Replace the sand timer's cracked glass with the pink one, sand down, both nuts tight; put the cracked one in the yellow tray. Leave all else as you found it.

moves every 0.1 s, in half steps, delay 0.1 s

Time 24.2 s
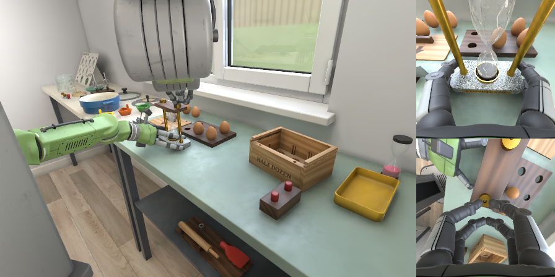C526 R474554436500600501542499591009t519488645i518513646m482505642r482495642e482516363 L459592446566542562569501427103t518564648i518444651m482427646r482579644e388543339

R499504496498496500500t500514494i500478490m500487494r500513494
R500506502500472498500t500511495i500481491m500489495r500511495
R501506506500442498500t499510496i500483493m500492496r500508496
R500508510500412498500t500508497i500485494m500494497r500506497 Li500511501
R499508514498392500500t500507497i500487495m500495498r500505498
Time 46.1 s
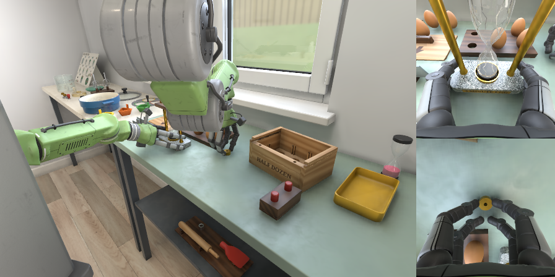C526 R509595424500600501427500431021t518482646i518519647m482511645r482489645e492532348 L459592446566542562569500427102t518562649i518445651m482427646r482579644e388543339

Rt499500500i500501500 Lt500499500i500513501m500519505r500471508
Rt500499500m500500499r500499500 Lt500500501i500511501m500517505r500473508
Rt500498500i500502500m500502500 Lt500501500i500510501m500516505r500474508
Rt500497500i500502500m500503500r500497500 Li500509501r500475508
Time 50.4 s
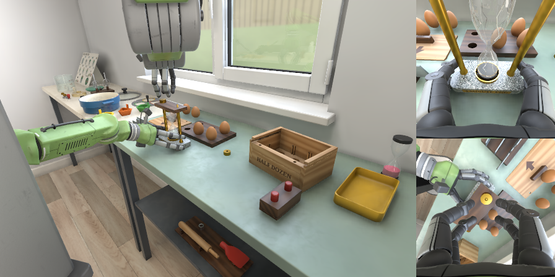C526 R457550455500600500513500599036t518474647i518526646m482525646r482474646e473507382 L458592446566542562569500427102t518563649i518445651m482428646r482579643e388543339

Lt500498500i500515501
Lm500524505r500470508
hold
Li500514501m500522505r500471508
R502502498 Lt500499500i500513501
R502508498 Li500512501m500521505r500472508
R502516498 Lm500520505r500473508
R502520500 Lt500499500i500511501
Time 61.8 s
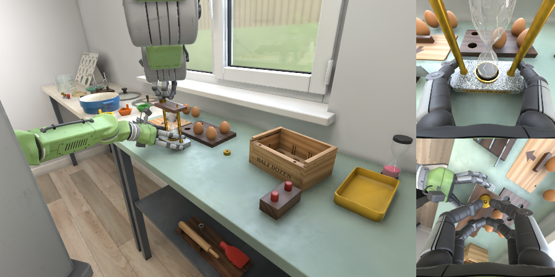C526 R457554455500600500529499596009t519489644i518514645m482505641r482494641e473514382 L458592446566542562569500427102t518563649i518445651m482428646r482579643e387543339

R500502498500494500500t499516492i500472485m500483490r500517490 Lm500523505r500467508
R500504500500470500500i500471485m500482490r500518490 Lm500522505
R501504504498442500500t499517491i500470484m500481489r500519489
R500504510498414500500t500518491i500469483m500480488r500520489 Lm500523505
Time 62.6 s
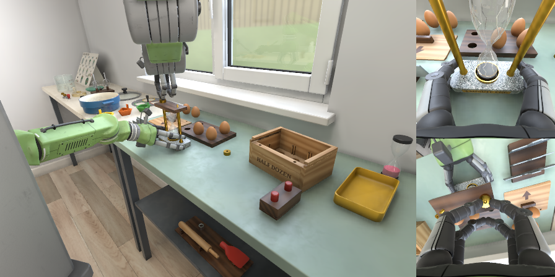C526 R457554459500600500443500582009t519489644i518514645m482505641r482495641e473511385 L458592446566542562569500427102t518563649i518445651m482427646r482579644e388543339

R483504505500380500500
R482504501500380500500
R479504498500382500500t500518490m500480488 Lt500497500i500516501r500468508
R479504494500380500500 Lm500523505
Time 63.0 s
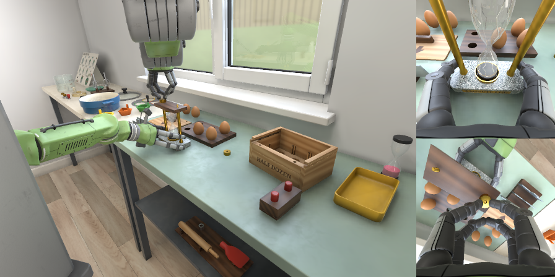C526 R453554461500600500401500510009t519489644i518514645m482505641r482495641e471507387 L458592446566542563569500427102t518563649i518445651m482427646r482579644e388543339

R480504489500380500500
R483504485500380500500 Li500515501r500469508
R485504482500382500500 Lt500498500i500514501m500520505r500470508
R488504480500382500500t499520490m500479487 Lt500499500i500513501m500519505r500471508
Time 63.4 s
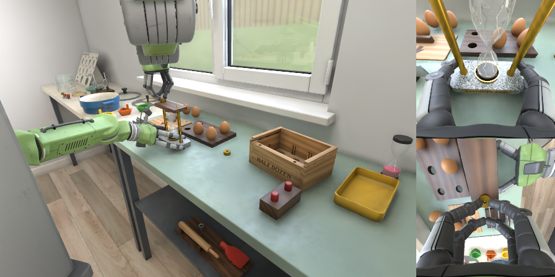C526 R450554459500600500427500432009t519488644i518513645m482505641r482495641e469505386 L458592446566542563569500428102t518563649i518445651m482427646r482579643e388543339

R492504477500380500500 Li500512501
R496504476500380500500 Lt500500501i500511501m500517505r500473508
R500504476498380500500 Li500510501r500474508
R504504477498382500500
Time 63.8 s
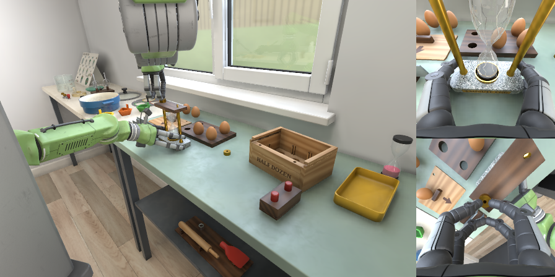C526 R448554456501600501504501400009t519488644i518513645m482505641r482495641e469505382 L458592446566542563569500428103t518564649i518444651m482427646r482579644e388543339

R506504479498382500500 Lt500496500i500515501m500522505r500470508
R511504480498380500500 Lt500494501i500519501m500526506r500466509
R515504481498380500500 Lt500494501i500520501m500528506r500465509
R518504485498380500500t499519490i500470483m500480488r500519489 Lt500495501i500519501m500526506r500466509
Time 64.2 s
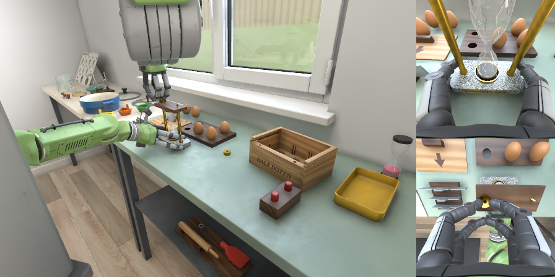C526 R450554452501600501578500437009t519488644i518513645m482505641r482495641e470505379 L458592446566542563569500428102t518562649i518445651m482427646r482579644e388543339

R518504489498380500500i500471483 Lt500496501i500517502m500525506r500467509
R519504495498382500500 Lt500497501m500524506r500468509
R518504499498384498500 Li500515501m500523505r500469508
R514504500498400498500 Lt500498500
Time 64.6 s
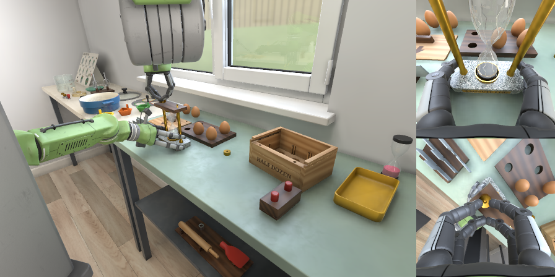C526 R454554452500600501599500517009t519488644i518513645m482505641r482495641e472502377 L458592446566542563569500428102t518563649i518445651m482427646r482579644e387543339

R510504500498422500500t500518491m500481489 Lt500497500i500516501m500523506
R506504499500454500500t500511494i500479489m500489494r500511494 Lm500524506r500468508
Rt500498500i500497498m500506502r500494502 Lm500523505r500469508
Rt499488502i500510501m500518505r500482505 Li500514501m500522505r500470508
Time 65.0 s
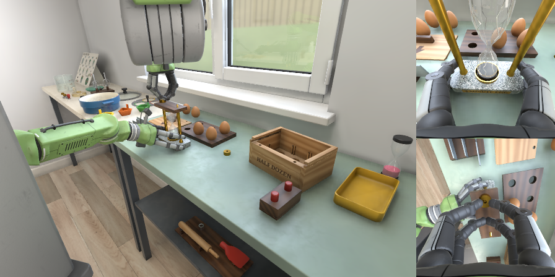C526 R456554452500600501581500559009t519488644i518513645m482506641r482495641e473499377 L458592446566542563569500428102t518563649i518445651m482427646r482579644e388543339

R499504496498498500500t499487503i500512502m500518505r500482505 Lt500498500r500471508
Rt499485503i500514502 Lt500499500i500513501m500520505r500472508
Rt500495501i500509502
Rt500499500i500502500 Lt500500501i500511501m500518505r500473508
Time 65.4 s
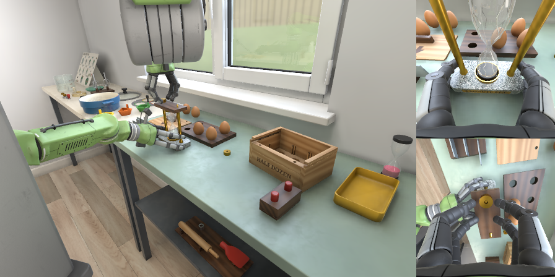C526 R456555452500600500580500560035t518474647i518525646m482523646r482477646e473499377 L458592446566542562569500427103t518563649i518445651m482427646r482579644e388543339

R501498496t500502500i500499500 Li500510501m500517505r500474508
R501496496i500498500r500499500 Lm500518505
Ri500498500 Lt500496500i500515501m500522505r500470508
R502492498 Lt500493501i500519501m500527506r500467509
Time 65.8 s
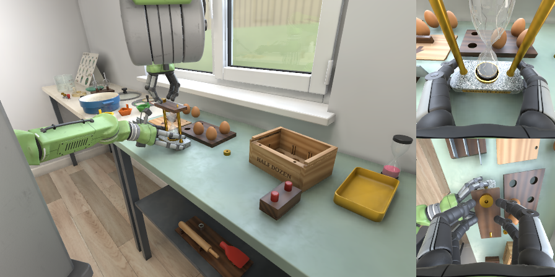C526 R456554452500600500580500560034t518475647i518525647m482524647r482476646e473499377 L458592446566542562569500427103t518564649i518444651m482427646r482579644e388543339

R502488498500504500500 Li500521501m500528506r500465509
R497486496500528500500 Lt500495501i500519501m500527506r500466509
R493488493500556500500 Lt500496501i500518502m500525506r500468509
R486490492500582500500 Lt500497500i500516501m500523505r500469508
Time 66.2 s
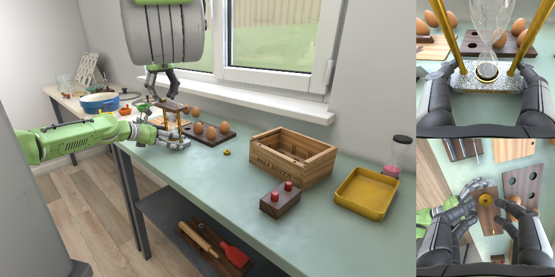C526 R455552452500600500587500549033t518475647i518525647m482524647r482476646e473499377 L459592446566542562569500427102t518562649i518445651m482427646r482579644e388543339

R484496491500600500500 Lt500498500i500515501r500470508
R483498495500610500500 Lr500471508
R484500501500612500500 Li500513501m500520505r500472508
R485498505500612500500 Lt500499500i500511501m500519505r500473508
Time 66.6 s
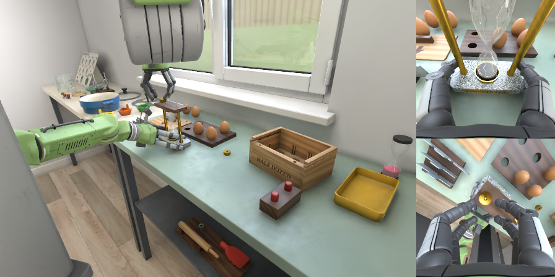C526 R452552451500600500597500478033t518475647i518525647m482524647r482476646e472502377 L458592446566542562569500427102t518563649i518445651m482427646r482579644e388543339

R487500506500612500500 Lt500500501i500510501m500517505r500475508
R487500508500612500500
R490500512500612500500 Li500510501
R494498513502612500500 Lt500496500i500514501m500522505r500471508
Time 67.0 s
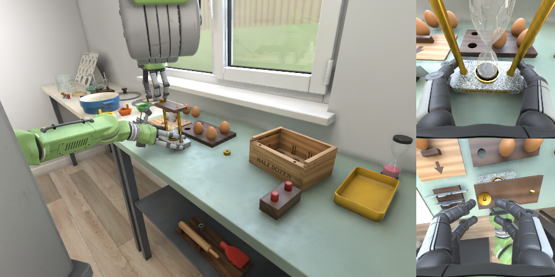C526 R449552453500600500551500414033t518475647i518525647m482524647r482476646e470504380 L458592446566542562569500427104t518564649i518444651m482427646r482579644e388543339

R499498514502612500500 Lt500493501i500519501m500527506r500467509
R502498514500612500500 Lt500493501i500521501m500528506r500465509
R507500515500612500500 Lt500495501i500519501m500527506r500467509
R508500513500612500500 Lt500496501i500518501m500525506r500468508
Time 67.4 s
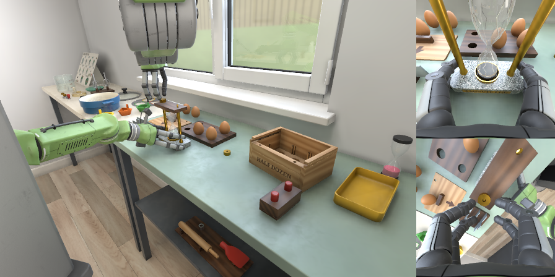C526 R448552457500600500472500404033t518475647i518525647m482524647r482476646e469505384 L458592446566542562569500427102t518562649i518445651m482427646r482579644e388543339

R510500512502612502500 Lt500497500i500516501m500524505r500469508
R514498508502612500500 Li500515501r500470508
R517498505500612500500 Lt500497500m500523505r500471508
R519498503500612500500 Lt500498500i500513501m500521505r500472508
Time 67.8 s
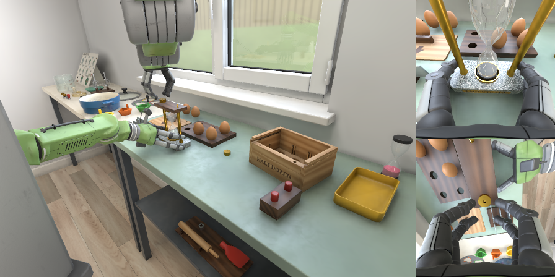C526 R451552460500600500411500455033t518475647i518525647m482524647r482476646e469506386 L458592446566542562569500427102t518563649i518445651m482427646r482579644e388543339

R518500499500612500500 Lt500500501i500511501m500519505r500474508
R517500495502612500500 Lt500501500i500510501m500517505r500476508
R517500491502612500500 Li500508501m500516505
R516500489500612500500 Lt500498500i500511501m500520505r500474508
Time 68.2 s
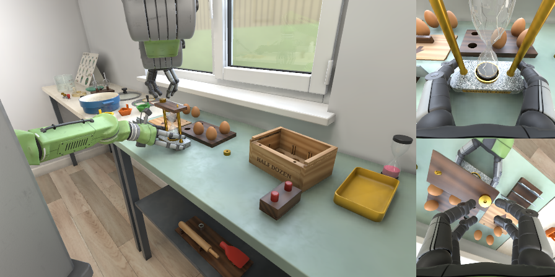C526 R454553460500600500406500535033t518475647i518525647m482524647r482476646e471507387 L458592446566542562569500427104t518564649i518445651m482427646r482579644e388543339

R516498487500612502500 Li500513501m500522505r500472508
R513498483500612502500
R509500480500612500500 Lt500499500
R505502481500612500500 Li500512501m500520505r500473508
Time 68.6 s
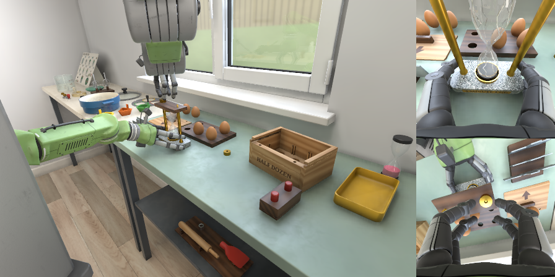C526 R457553457500600500461500592033t518475647i518525647m482524647r482476646e473511385 L458592446566542562569500427103t518564649i518445651m482427646r482579643e388543339

R500504480500608500500 Li500511501
R499506482500592500500 Lm500519505r500474508
R498506486500572500500t500503500i500497500m500497500r500502500 Lt500500501i500510501
R498504490500542500500t500508500i500492500m500492500r500508500 Lm500518505r500475508
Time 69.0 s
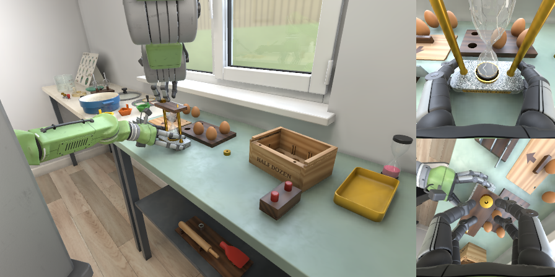C526 R457554454500600500532500595033t518476647i518524647m482524647r482476646e473515382 L458592446566542562569500427103t518564648i518445651m482427646r482579643e388543339

R499500496500516500500t500503499i500496499m500496499r500504499 Li500509501
Rt500513495i500481493m500481493r500519493 Lt500497500i500513501m500522505r500471508
Rt500509496i500484494m500485494r500515494 Lt500495500i500517501m500526506r500468508
Rt500503500i500493498m500495499r500505499 Lt500494501i500519501m500527506r500466509
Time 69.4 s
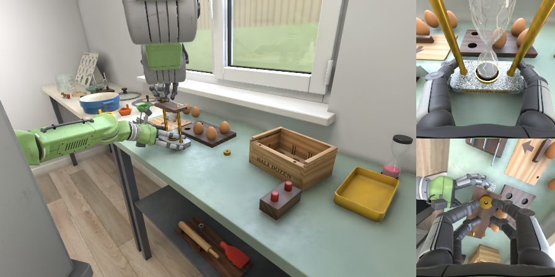C526 R457554454500600500544500590014t518486644i518516645m482511643r482488643e473515382 L458592446566542562569500427103t518563649i518445651m482427646r482579644e388543339

Rt500499502i500496500m500502502r500498502 Lt500496501i500518501r500468509
Rt500500501i500495499m500501502r500499502 Lt500498501i500516502m500524506r500469509
Rt500501500i500493498m500498500r500502500 Li500515501m500523505r500471508
Rt500502499i500492497m500496498r500504498 Lt500499500i500513501
Ri500490496m500496498r500504498 Lt500498500i500514501
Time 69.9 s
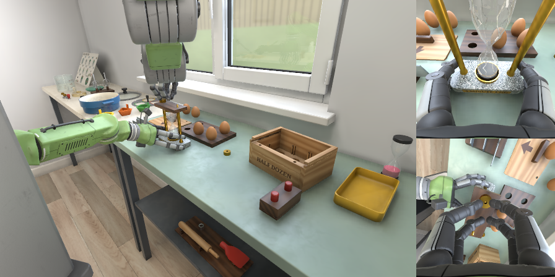C526 R457554454500600500544500590010t518488644i518514645m482508644r482491643e473515382 L458592446566542562569500427102t518563649i518445651m482428646r482579643e388543339

R501502496500494500500t500503499i500489496m500496498r500504498 Lt500497500
R502504498500470500500t500504498i500488495m500495498r500505498
R503506504500442500500t500505498i500487495m500494497r500506498 Lt500498500i500513501m500522505r500471508
R501506508498412498500t500506498i500485494m500493497r500507497 Lt500499500i500512501m500521505r500472508
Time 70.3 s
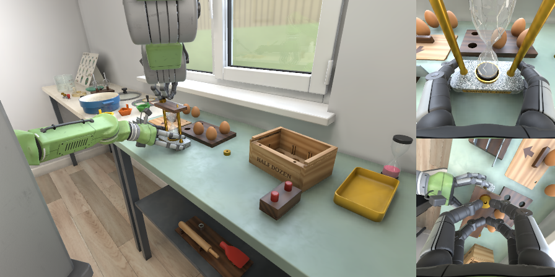C526 R457554455500600501531499595010t518488644i518514645m482506642r482493642e473515382 L458592446566542563569500427102t518563649i518445651m482428646r482579643e388543339

R500506510498392498500t500507497i500484493m500492496r500507496 Li500511501m500520505r500474508
R496506511500382500500t500508497i500483493m500491496r500508496 Lt500501500i500510501m500519505r500475508
R494506511500380500500t500509496i500482492m500490495r500509495 Li500509501m500518505r500476508
R489506508500378498500t500510496i500481491m500489494r500510495 Lt500501500i500508501m500517505
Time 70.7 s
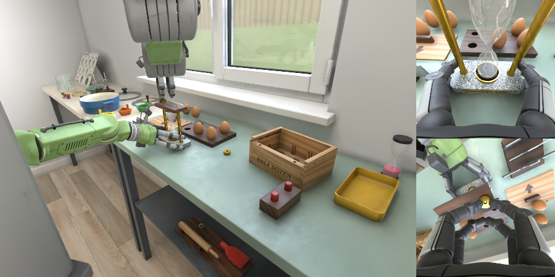C526 R457554458500600501457499590009t518488644i518514645m482505642r482494642e473512384 L458592446566542562569500427104t518564648i518445651m482427646r482579643e388543339

R485506507500378498500i500480490m500488493r500512494 Li500509501m500518505r500475508
R484506503500380498500t500511495i500478490m500487493r500513494 Lt500499500i500510501m500519505r500474508
R484506499500380500500t500512494i500478489m500486493r500514493 Lt500498500i500512501m500520505r500473508
R481506495500380500500t500513494i500477488m500485492r500515492 Lm500521505r500472508
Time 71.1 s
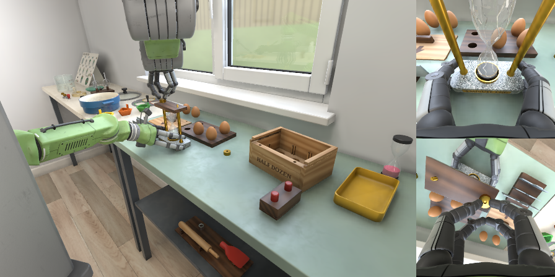C526 R454554460500600500403500526009t519488644i518513645m482505642r482494642e471508386 L458592446566542563569500428104t518564648i518445651m482427646r482580643e388543339

R482506491500380500500t500514493i500476487m500484491r500516491
R483506487500380500500t500515492i500475486m500483490 Lr500473508
R485506484500380500500t500516492i500474486m500482490r500518490 Li500511501m500520505r500474508
R489506482500380500500t499517492i500473485m500481489 Lt500500501i500510501m500519505
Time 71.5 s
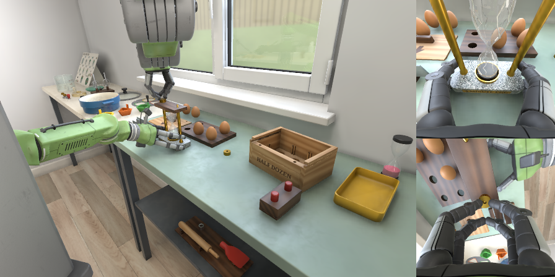C526 R450554460500600501417500444009t519488644i518513645m482505642r482494642e470507386 L458592446566542563569500427103t518564648i518445651m482427646r482579643e388543339

R490506479500380500500t499518491i500472484m500480488r500520488 Lm500518505r500475508
R494506479498380500500i500471483m500479487 Lt500501500i500509501
R498506478498380500500 Lt500498500i500512501m500521505r500473508
R502504477500380500500 Lt500496501i500515502m500524506r500470509
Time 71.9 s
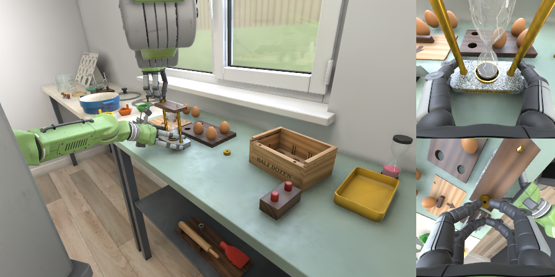C526 R449554456500600500489500401009t519488644i518513645m482505642r482494642e469507384 L458592446566542562569500427104t518565649i518445651m482427646r482579643e388543339

R504504479500380500500 Li500516501
R509504480498380500500 Li500515501r500470508
R511504482498380500500
R514504485498380500500
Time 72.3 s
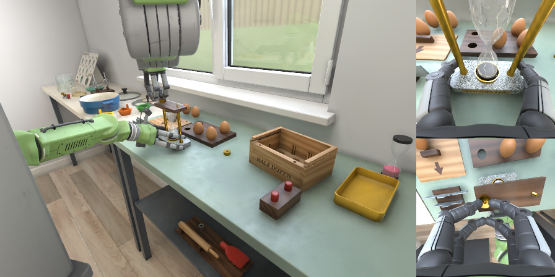C526 R450554453500600501568500426009t519488644i518513645m482505642r482494642e470506380 L458592446566542563569500428102t518563649i518445651m482427646r482579644e388543339

R516504489498378500500 Li500516501m500525506r500469508
R517504493498378500500
R518504497500382500500 Lt500497500i500517501m500526506
R514504500500398500500 Lr500469508
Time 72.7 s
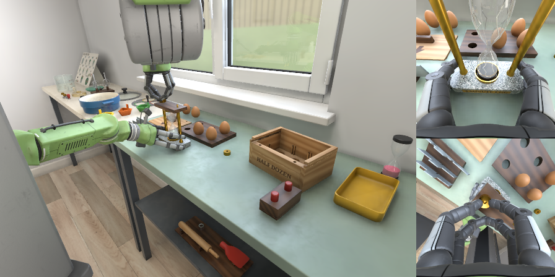C526 R453554452500600501600500503009t519488644i518513645m482505642r482494642e472504378 L458592446566542563569500428102t518563649i518445651m482427646r482579644e388543339

R510504500498420498500m500480488
R506504499498454498500t500511495i500480490m500489494r500512494 Li500516501m500525505
Rt500498500i500497498m500506501r500495501 Lt500498500i500515501m500523505r500471508
Rt500489503i500510502m500518505r500483505 Lt500499500i500513501m500522505r500472508
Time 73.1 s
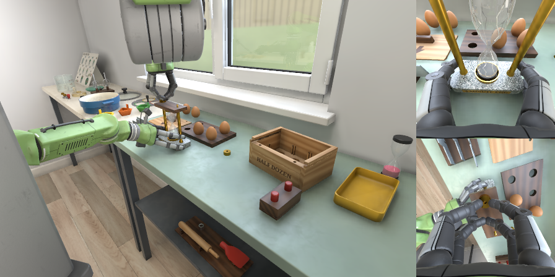C526 R455554452500600500588500548009t519488644i518513645m482505642r482494642e473501378 L458592446566542563569500428102t518563649i518445651m482427646r482579644e388543339

Rt500487503i500512502m500519505r500482505 Lt500500501i500512501m500520505r500473508
Rt500485503i500514502 Lt500501500i500510501m500519505r500475508
Rt500484504i500507501m500506501 Lt500501500m500518505
Rt500496501i500502500 Lt500498500i500513501m500522506r500472508
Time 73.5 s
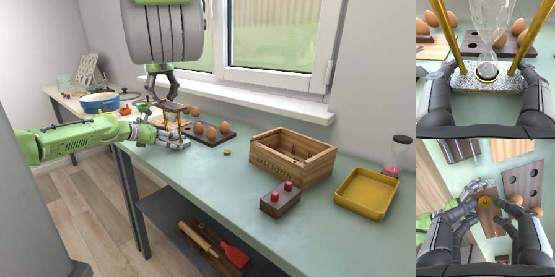C526 R455555452500600500588500548034t519475646i518525646m482523647r482477647e473502378 L458592446566542562569500427104t518564649i518445651m482427646r482579643e388543339

Rt500502500i500499500 Lr500471508
hold
R501496496
R501492496 Li500514501
